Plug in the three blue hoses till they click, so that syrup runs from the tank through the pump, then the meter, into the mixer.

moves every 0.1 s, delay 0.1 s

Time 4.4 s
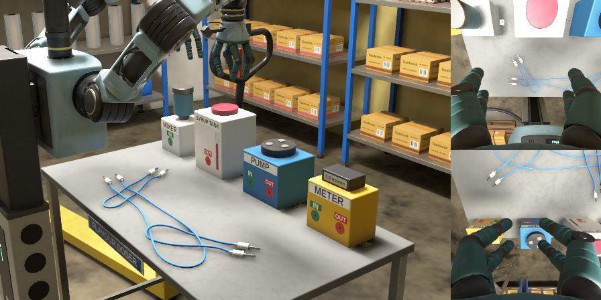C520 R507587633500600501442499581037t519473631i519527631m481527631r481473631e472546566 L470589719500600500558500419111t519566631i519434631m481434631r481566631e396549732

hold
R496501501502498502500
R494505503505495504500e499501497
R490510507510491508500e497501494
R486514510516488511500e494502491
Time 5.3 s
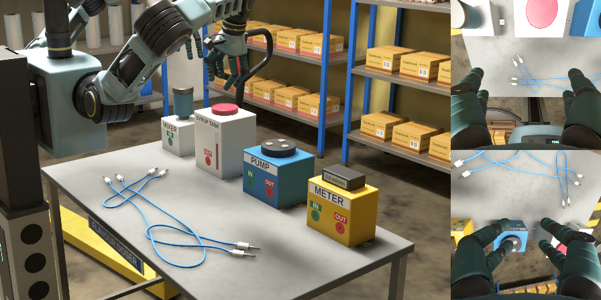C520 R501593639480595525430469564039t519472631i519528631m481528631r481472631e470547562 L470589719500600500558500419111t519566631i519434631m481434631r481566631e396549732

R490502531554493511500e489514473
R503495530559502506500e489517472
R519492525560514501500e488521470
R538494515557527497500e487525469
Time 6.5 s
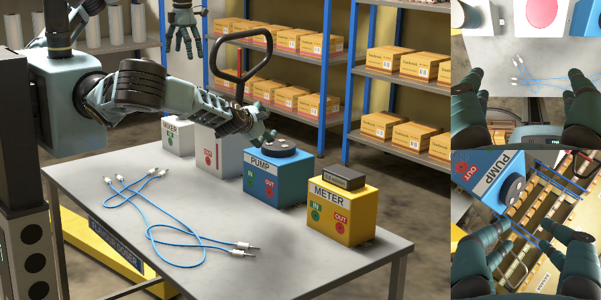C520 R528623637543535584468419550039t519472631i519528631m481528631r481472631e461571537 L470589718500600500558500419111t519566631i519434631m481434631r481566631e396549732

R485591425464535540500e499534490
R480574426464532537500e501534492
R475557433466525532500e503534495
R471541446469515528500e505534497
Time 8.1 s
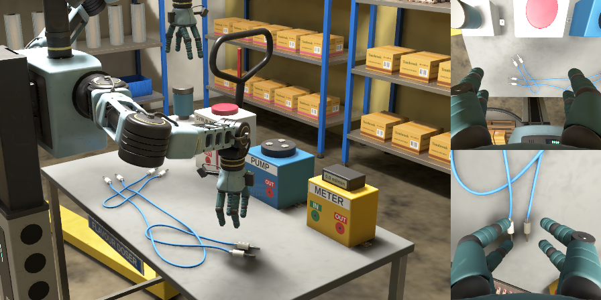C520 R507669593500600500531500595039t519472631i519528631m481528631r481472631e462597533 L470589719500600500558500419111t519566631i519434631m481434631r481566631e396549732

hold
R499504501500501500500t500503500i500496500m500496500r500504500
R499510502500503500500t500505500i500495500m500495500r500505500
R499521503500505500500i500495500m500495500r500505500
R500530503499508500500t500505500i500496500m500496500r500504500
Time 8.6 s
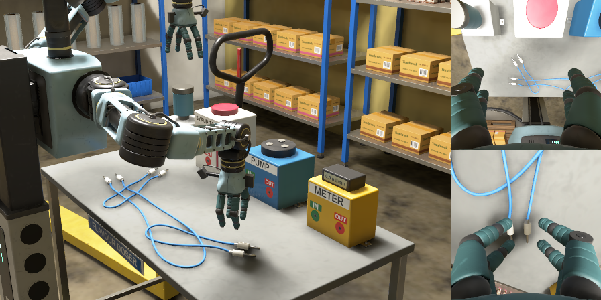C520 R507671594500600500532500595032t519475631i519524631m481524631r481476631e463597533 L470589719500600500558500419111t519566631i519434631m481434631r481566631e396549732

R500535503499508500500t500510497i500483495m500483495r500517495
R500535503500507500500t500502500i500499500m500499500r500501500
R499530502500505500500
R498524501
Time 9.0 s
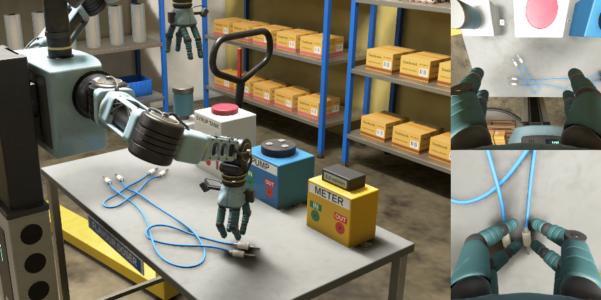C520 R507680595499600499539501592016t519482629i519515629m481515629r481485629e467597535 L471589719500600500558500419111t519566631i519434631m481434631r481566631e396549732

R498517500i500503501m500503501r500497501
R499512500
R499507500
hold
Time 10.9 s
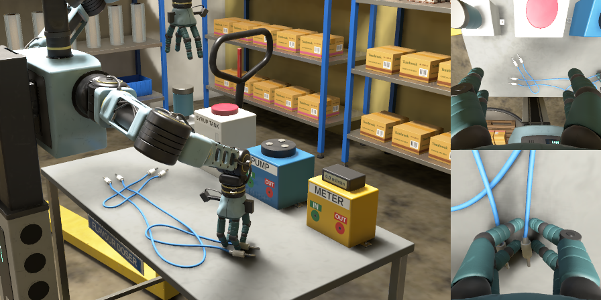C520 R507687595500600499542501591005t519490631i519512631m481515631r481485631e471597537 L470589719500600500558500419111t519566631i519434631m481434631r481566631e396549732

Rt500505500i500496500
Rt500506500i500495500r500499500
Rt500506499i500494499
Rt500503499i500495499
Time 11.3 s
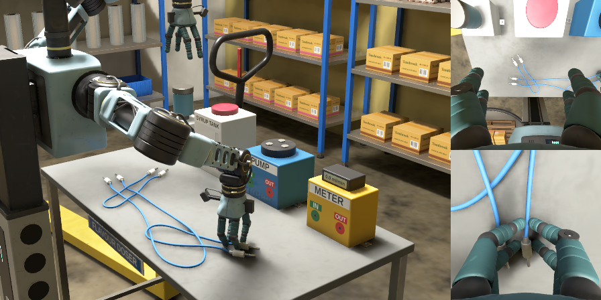C520 R507687595499600500541501591002t518493632i519511632m481516631r481484631e471597537 L470589719500600500558500419111t519566631i519434631m481434631r481566631e396549732

Rt500518489i500474485m500476488r500524489
Rt500532477i500456464m500457469r500543470
Rt500540463i500449442m500450449r500549450
R499501500t500540464i500450443m500451450r500548451
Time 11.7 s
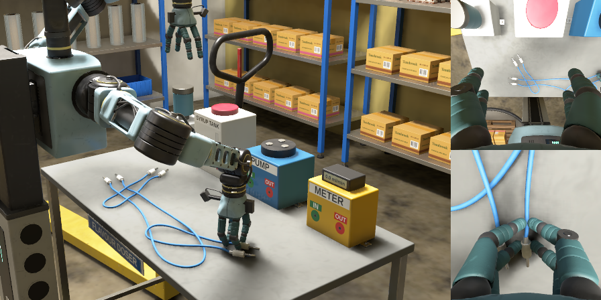C520 R507687595499600500541501591000t518494632i519510632m481513630r481488630e471597537 L470589719500600500558500419111t519566631i519434631m481434631r481566631e396549732

R498497499
R498490500t500539465
R498478504500496499500
R498466510500491499500
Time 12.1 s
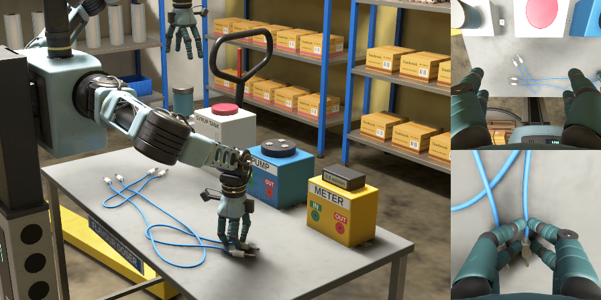C520 R507687595499600500541501591000t518494631i519509631m481512630r481488630e470597537 L471589719500600500558500419111t519566631i519434631m481434631r481566631e396549732

R497458521500481499500
R496456532499472499500
R495461545499463499500
R494469554500458499500
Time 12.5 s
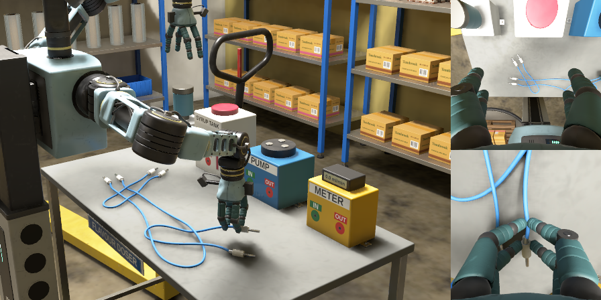C520 R506676600501600500527500596000t518494631i519509631m481512630r481488630e470597537 L470589718500600500558500419111t519566631i519434631m481434631r481566631e396549732

R493481561500455499500
R493490565500454499500
R496501564500458499500e547500547
R500509559501463499500e542500548
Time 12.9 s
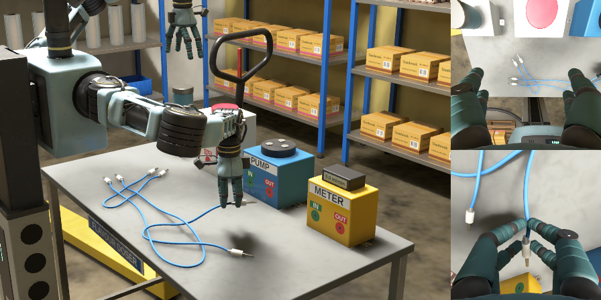C520 R505668617502600500481501598000t519494631i519509631m481512630r481488630e481597546 L471589719500600500558500419111t519566631i519434631m481434631r481566631e396549732

R508516548501474499500e534499545
R514521537501483500500e526501539
R516520524e517504528
R514516515e511504519
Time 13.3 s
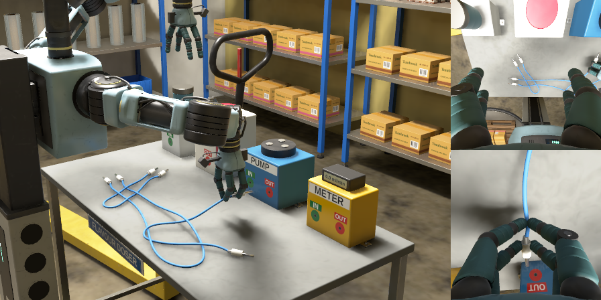C520 R506672634502600500450501587000t519494631i519509631m481512630r481488630e493597560 L470589719500600500558500419111t519566631i519434631m481434631r481566631e396549732

R509510508
hold
R501501501500500499500
hold
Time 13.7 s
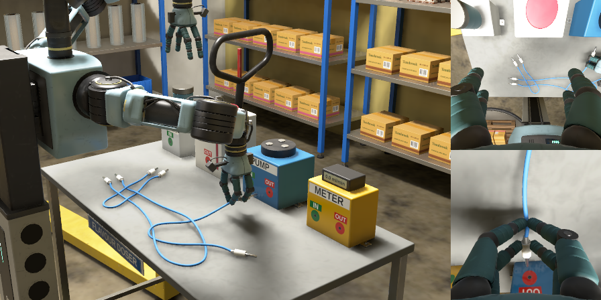C520 R510676638502600501447500585000t519494631i519509631m481512630r481488630e495598565 L470589719500600500558500419111t519566631i519434631m481434631r481566631e396549732

hold
hold
R502500502
R505501504501499499500
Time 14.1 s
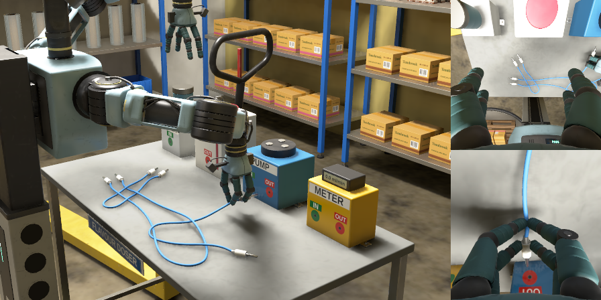C520 R510676638502600501447500585000t519494631i519509631m481512630r481488630e496598565 L470589719500600500558500419111t519566631i519434631m481434631r481566631e396549732

R511502508501498499500
R516504511501497499500
R519504513501497499500
R520503514
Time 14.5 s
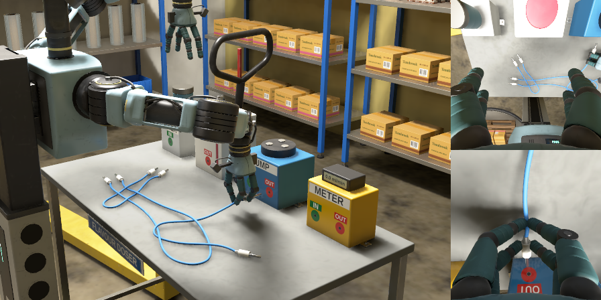C520 R514677640503600502446500584000t519494631i519509631m481512630r481488630e496598567 L470589719500600500558500419111t519566631i519434631m481434631r481566631e396549732

R518501513
R516500512
R512499509
R508499507
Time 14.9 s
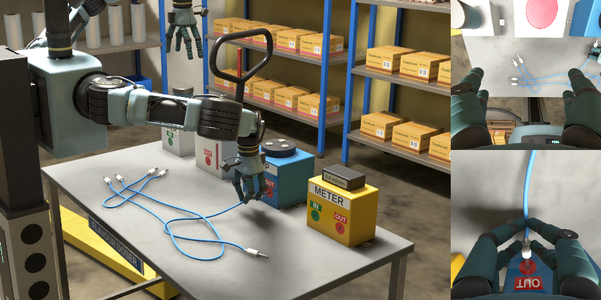C520 R519678644503600502444500583000t519494631i519509631m481512630r481488630e498599572 L471589719500600500558500419111t519566631i519434631m481434631r481566631e396549732

hold
R502499502
hold
hold
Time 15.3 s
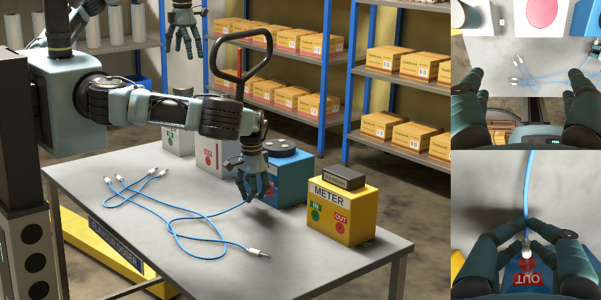C520 R521678646503600502444500583000t519494631i519509631m481512630r481488630e499599574 L470589719500600500558500419111t519566631i519434631m481434631r481566631e396549732

hold
R501499501
R503499502
R505499504
R508499507
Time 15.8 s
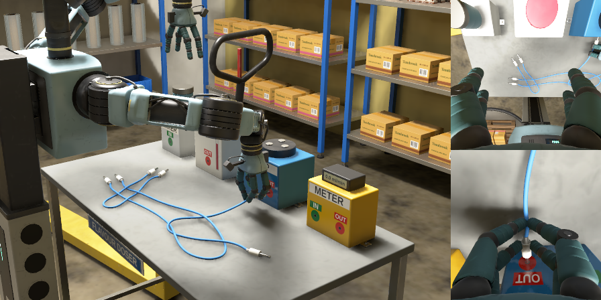C520 R521678646503600502444500583000t519494631i519509631m481512630r481488630e499599574 L470589719500600500558500419111t519566631i519434631m481434631r481566631e396549732

R511499508500500499500
R512500509
R512499509
R514499510
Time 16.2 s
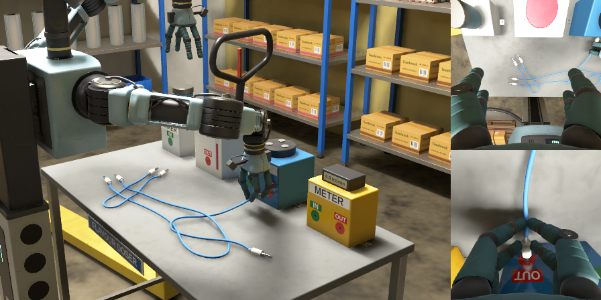C520 R523678647503600502444500583000t519494631i519509631m481512630r481488630e500599576 L470589718500600500558500419111t519566631i519434631m481434631r481566631e396549732

R515499510
R512500508
hold
hold
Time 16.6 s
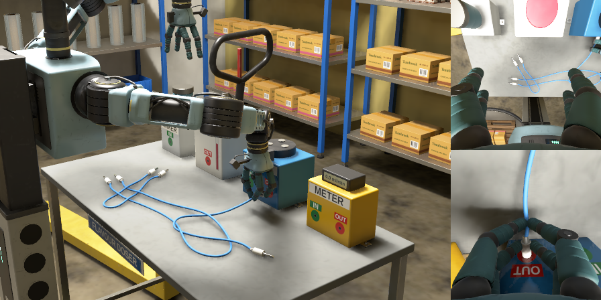C520 R525678649503600502444500583000t519494631i519509631m481512630r481488630e500600579 L470589718500600500558500419111t519566631i519434631m481434631r481566631e397549732

R505499503
R502499501
R499499499
R496499498
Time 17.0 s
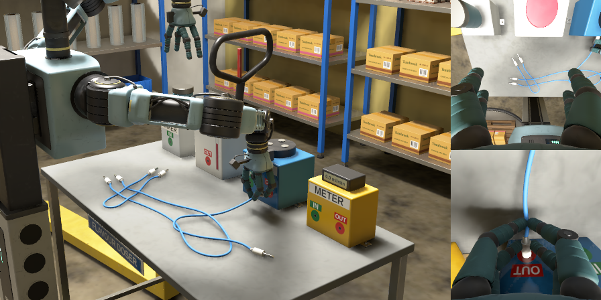C520 R525678649503600502444500583000t519494631i519509631m481512630r481488630e500600579 L470589718500600500558500419111t519566631i519434631m481434631r481566631e397549732

R496499498
hold
hold
hold
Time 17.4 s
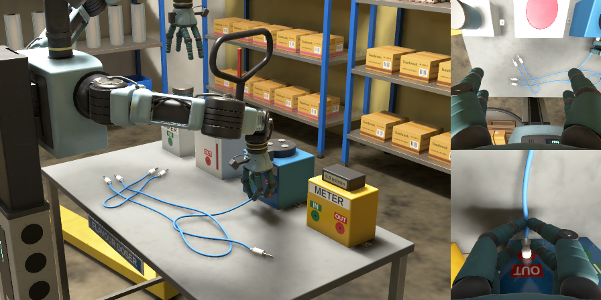C520 R525678649504600502444500583000t519494631i519509631m481512630r481488630e500600577 L471589719500600500558500419111t519566631i519434631m481434631r481566631e396549732

Rt500539466i500451444m500452451r500547452 L490503503500495500500
R497498498t500528479i500459464m500461469r500539470 L483508508500489500500
R496494498t500501495i500488491m500488493r500512493 L469517517500479500500
R494487496t500480500i500515499m500513501r500487501 L456525525500470500500
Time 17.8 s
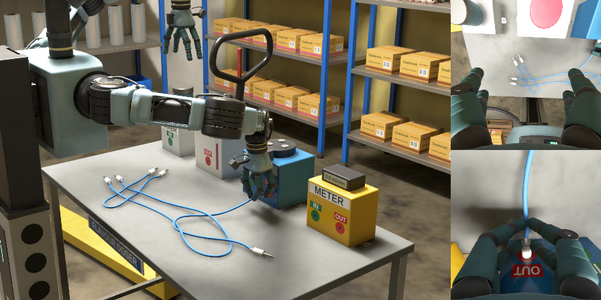C520 R525678648504600503444500583000t519494631i519509631m481512630r481488630e500600577 L468591720500600500563500423111t519566631i519434631m481434631r481566631e394549733

R488476493500498500500t500478500i500521500m500517501r500483501e497489491 L445532531500462500500e446504529
R481466490500494500500t500479502i500523502m500519502r500481502 L439535534500458500500e440507528
R470463490500488501500t500492500i500512501m500510501r500490501 L437538535500456500500e439518530
R458465494499481501500t500499500i500503500m500502500r500497500 L437539536500455500500e440532533
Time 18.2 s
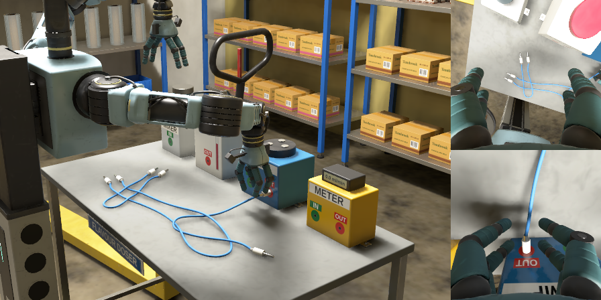C520 R521671646504600503442500581040t518471631i519528631m481528631r481472631e499597574 L452600729500600500588500452111t519566631i519434631m481434631r481566631e379550741

R445474505499475501500r500501500 L438540536500455501500e440542532
R435484517499471501500i500499500 L437540537500455501500e441551529
R430494529499469501500 L437539537500455501500e440555522
R428500537499468501500 L437539537500454501500e440563516
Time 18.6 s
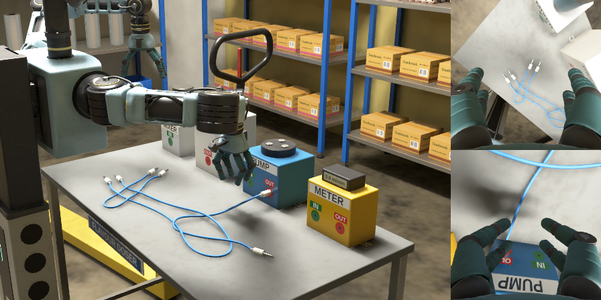C520 R508664646503600503426500567041t519472631i519529631m481529631r481472631e498594570 L436611738501600500600499493111t519566631i519434631m481434631r481566631e360561751

R427503541499469501500 L437539537500454501500
R427505543499469501500 L437540536500454501500
R427506543499469501500 L439538535501456501500
R427506543499469501500 L442536533501458501500
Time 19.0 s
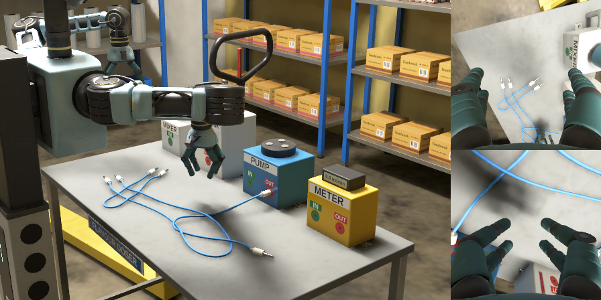C520 R486664658502600502408501539040t519472631i519528631m481528631r481472631e501594583 L416623750501600500592499540111t519566631i519434631m481434631r481566631e340581754

R427506543500469501500e499505574 L452529527501465502500
R428506543500469501500e492505577 L463522520500474502500e474531485
R428506543500469501500e485506578 L477513512500484502500e486515490
R429506543500469501500e476508579
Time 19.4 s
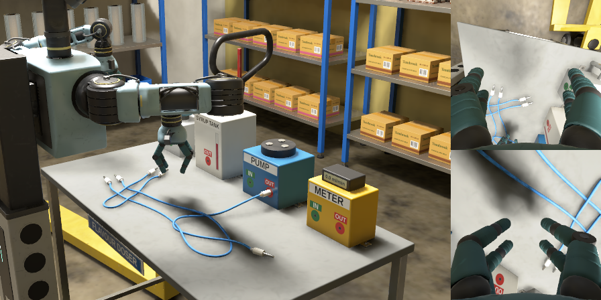C520 R461666673501600501400501503040t519472631i519528631m481528631r481472631e502595606 L400634759501600500567500574111t519566631i519434631m481434631r481566631e327598749

R428506544500469501500e469509577 L495502502
R428506543500470501500e463508573
R429505542500471501500e457508568
R434505540500472500500e455510559
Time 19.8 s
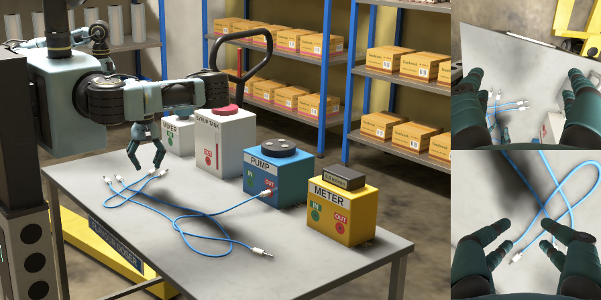C520 R441668684500600500403500474040t519472631i519528631m481528631r481472631e493598630 L398635760500600500564500577111t519566631i519434631m481434631r481566631e325600747

R445503533501477500500e460507546
R458503524501482501500
R475501514
hold
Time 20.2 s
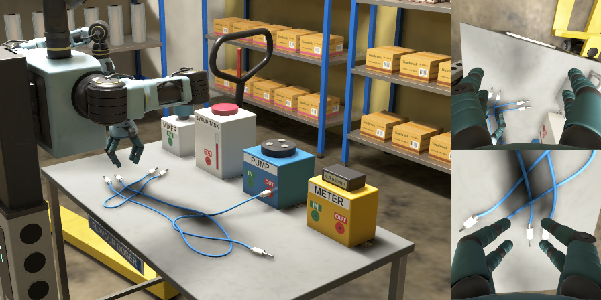C520 R422670696500600499414500448040t519472631i519528631m481528631r481472631e480600646 L398635760500600500564500577111t519566631i519434631m481434631r481566631e325600747

R495500502501498500500
hold
hold
hold
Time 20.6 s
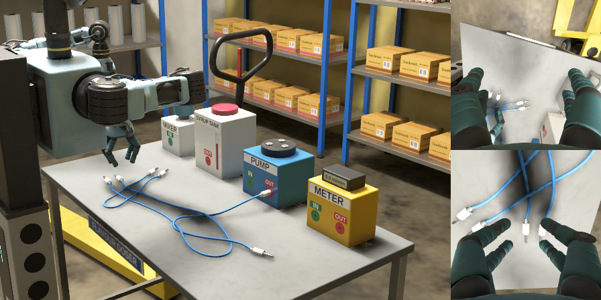C520 R420670697500600500416500446040t519472631i519528631m481528631r481472631e478600648 L398635760500600500564500577111t519566631i519434631m481434631r481566631e325600747

hold
hold
R501500498 L500499498
R502500498 L500498497
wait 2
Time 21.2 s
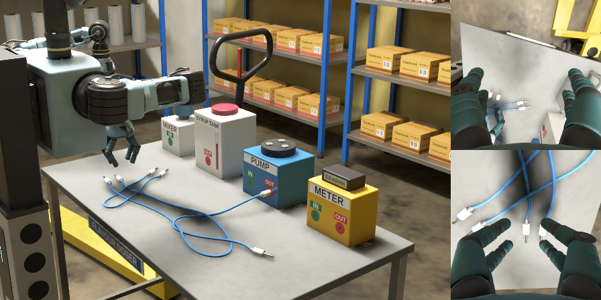C520 R420670697500600500416500446040t519472631i519528631m481528631r481472631e478600648 L398635760500600500564500577111t519566631i519434631m481434631r481566631e325600747

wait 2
R499504498500502500500t500505500i500495500m500495500r500505500
R499510498500504500500
R498521498500508500500m500495500r500505500
R497529498500510500500t500500501i500499500m500499500r500501500
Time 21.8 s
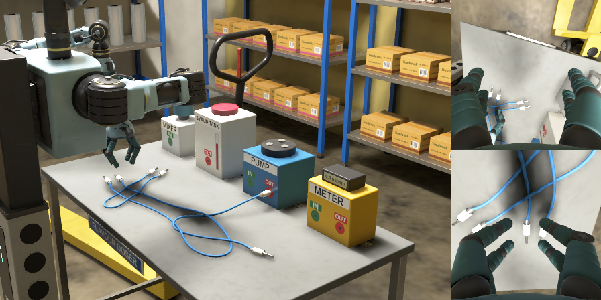C520 R420671697500600500415500447033t519475631i519525631m481525631r481475631e478601648 L398634760500600500564500577111t519566631i519434631m481434631r481566631e325600747

R497534498500511500500t500511497i500483495m500483495r500517495
R497533497500510500500t500503500i500497500m500498500r500502500
R499529498t500516494i500478491m500477491r500523491
R499524498501504500500t500497501i500505502m500505502r500494502
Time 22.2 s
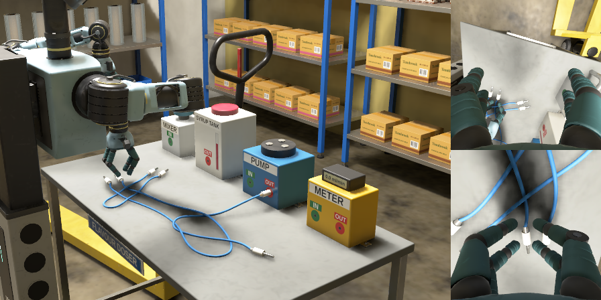C520 R419679697500600500411500455019t519481630i519517629m481517629r481483629e476606649 L398634760500600500564500577111t519566631i519434631m481434631r481566631e325600747

R499517499
R499512498r500488504
Rt500496501i500506502
hold
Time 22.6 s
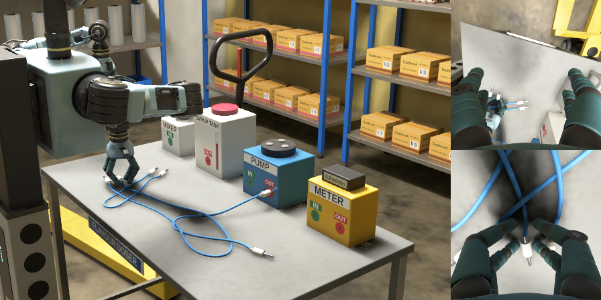C520 R419687697500600500408500460022t519480630i519518630m481518630r481481631e475609649 L398634760500600500564500577111t519566631i519434631m481434631r481566631e325600747

hold
Rt500504500i500496500m500496500r500504500
R500502499
Rt500504500r500504500
